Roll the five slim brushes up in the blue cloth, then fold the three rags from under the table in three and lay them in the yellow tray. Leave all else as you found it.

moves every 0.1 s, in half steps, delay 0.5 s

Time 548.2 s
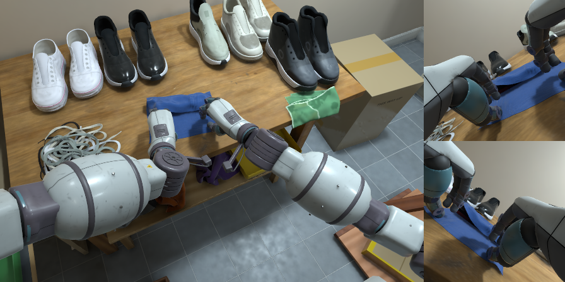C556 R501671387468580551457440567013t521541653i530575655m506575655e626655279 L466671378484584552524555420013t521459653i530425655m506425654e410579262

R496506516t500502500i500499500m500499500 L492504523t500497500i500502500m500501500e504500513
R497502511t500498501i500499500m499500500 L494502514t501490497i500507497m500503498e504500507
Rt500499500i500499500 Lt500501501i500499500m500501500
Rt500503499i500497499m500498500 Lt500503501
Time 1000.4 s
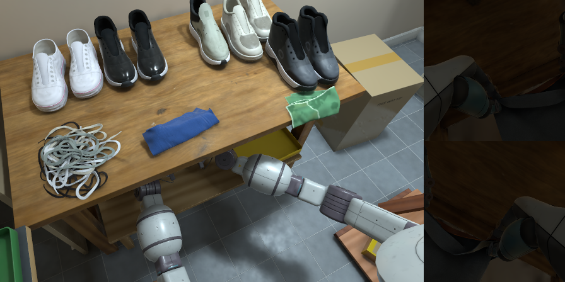C556 R482727442448524582487403520000t522546655i531564655m506562653e617736341 L438728421482524595505597476000t522449654i530430655m506434655e485743257

hold
hold
hold
hold
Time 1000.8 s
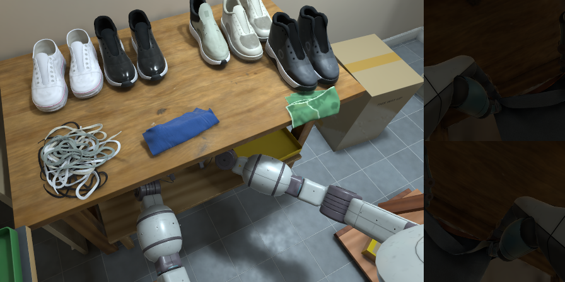C556 R482727442448524582487403521000t522546655i531564655m506562653e617736341 L438728421482524595505597476000t522449654i530430655m506434655e485743257

hold
hold
hold
R505506490 L505506490498500501500
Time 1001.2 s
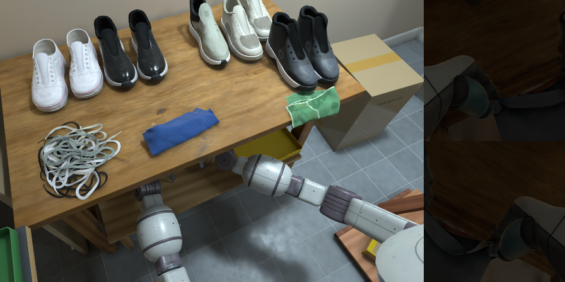C556 R482727442448524582487403521000t522546655i531564655m506562653e617736341 L438728421482524595505597476000t522449654i530430655m506434655e485743257

R510514478498500499500 L512514478496500499500
R517524466495500497500 L517524466493500498500
R518526457494500495500 L521528458493500498500
R522532454493500496500 L522532454494500500500
R524530453493500496500 L522532454494500500500
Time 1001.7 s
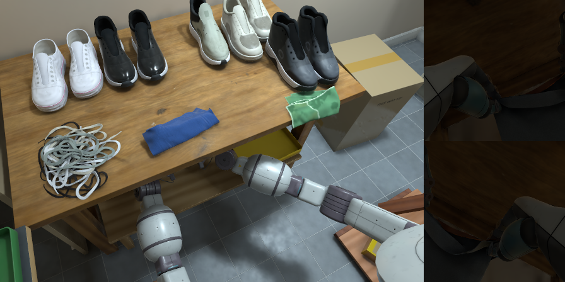C556 R482727442448524582487403521000t522546655i531564655m506562653e617736341 L438728421482524595505597476000t522449654i530430655m506434655e485743257

R524530455493500496500 L522530454491500498500
R522528456492500494500e533526469 L522528454489500497500
R522526454489500493500e530526468 L522526454489500497500
R521526452487500491500e529526464 L522526454487500498500
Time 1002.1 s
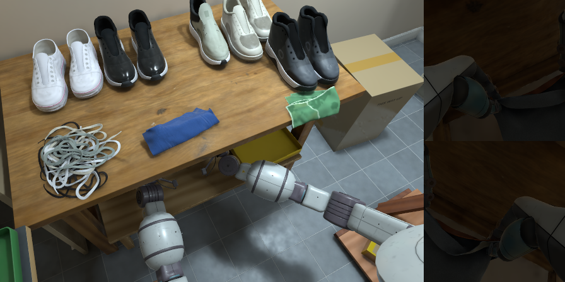C556 R486733433448529581484404524000t522546655i531564655m506562653e623743334 L441733413482529594506596471000t522449654i530430655m506434655e486748246

R521528452487500491500e530526466 L524528453484502496500
R524526453487500491500e529520471 L524526453484502496500
R524526453487500491500e530518474 L523526451484500496500
R522524454487500491500e529514479 L523524451482500497500
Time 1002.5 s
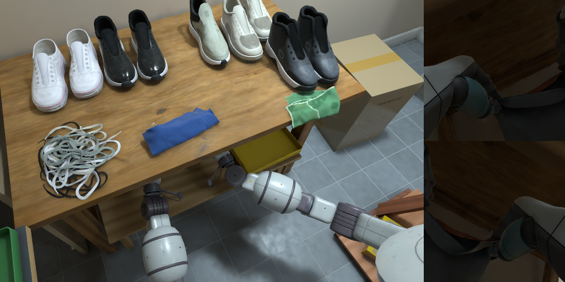C556 R490739425449535579481406529000t522546655i531564655m506562653e628748329 L445739404482535592506594466000t522449654i530430655m506434655e487750237

R522524454486500489500e528512483 L522526454482500497500
R524524453484500488500e529508485 L522524454482500497500
R524522453482500489500e529504491 L524522453480500496500
R521520452480500487500e526502496 L523520451477500494500
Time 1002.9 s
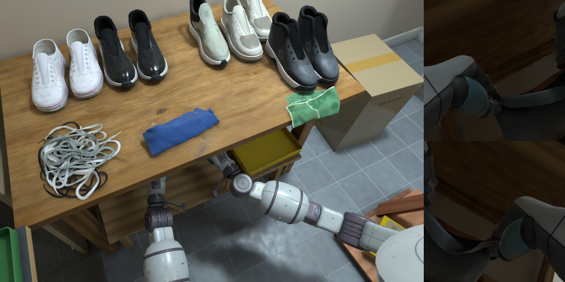C556 R495745414452545575476411538000t522546655i531564655m506562653e635753321 L450745394484545588508589456000t522449654i530430655m506434655e485751225

R521520452479500485500e523500501 L524520453475502495500
R522520454479500485500e521500502 L524520453475502495500
R522518454480500487500e518500503 L522518454475500495500
R520514456479502485500e512498505 L522516456475500495500e455456468
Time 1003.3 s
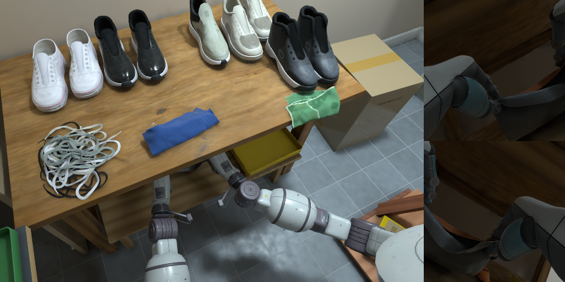C556 R500752403456558568469419549000t522546655i531564655m506562653e643756317 L455752382484558580511582443000t522449654i530430655m506434655e482748210

R520512461479502485500 L520510463475500495500e449450478
R517508466479500485500 L517508466473500493500e450450486
R515510466479500485500 L517508468473502493500
R514506469479500485500 L516506468475502495500
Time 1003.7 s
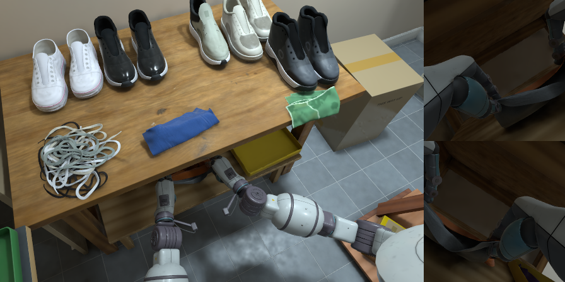C556 R504756393461570560462429559000t522546655i531564655m506562653e647756317 L460756373487570571513572432000t522449654i530430655m506434655e476743203

R509504474482500489500 L511506474480500496500
R506500484487500491500 L507504483487500498500
R504502493 L506502492493500498500
L501500498
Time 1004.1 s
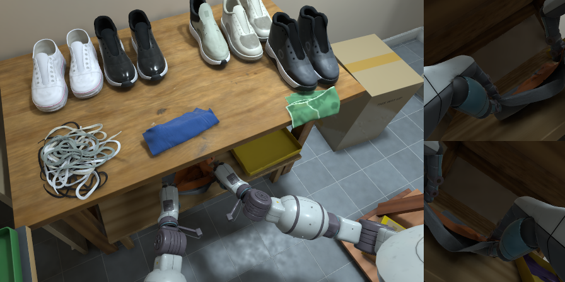C556 R509760383470583547456444570000t522546655i531564655m506562653e649756318 L465760363490583555516556418000t522450654i530430655m506434655e465732197

hold
L498500501498502501500
hold
L500500500500500500500
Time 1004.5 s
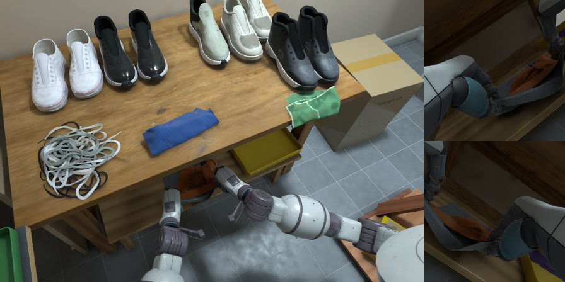C556 R511761378476590537452456576000t522546655i531564655m506562653e647755318 L467761357492589544517545412000t522450654i530430655m506434655e461728196

hold
hold
hold
hold
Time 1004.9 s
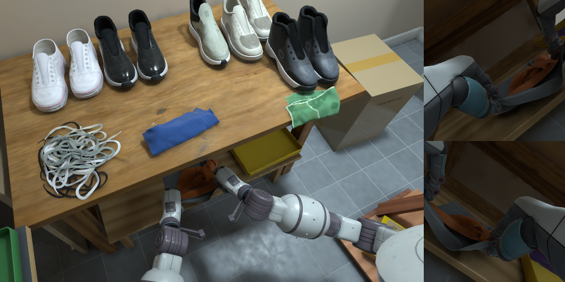C556 R511761378476590537452456576000t522546655i531564655m506562653e647755318 L467761357492590543517544412000t522450654i530430655m506434655e460727197

R499504498495500497500 L500504500496500499500
R499510498490500495500 L502510499489500497500
R501516498484500490500 L501514498482500497500
R503520497481500487500e485490519 L503518497478500496500
R501520498481500487500 L503520497477500494500
